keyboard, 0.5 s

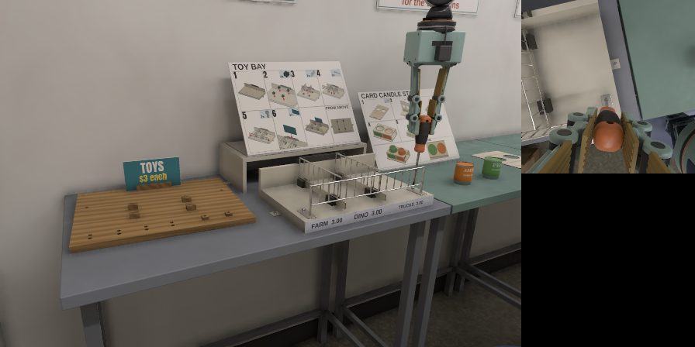R 442 192 1023, 0 100 0, 100 0 9, 31. Base. Camera 411, 0 31 95, 100 0 0

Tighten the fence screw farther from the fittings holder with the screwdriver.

> a2 w1 q44 x9
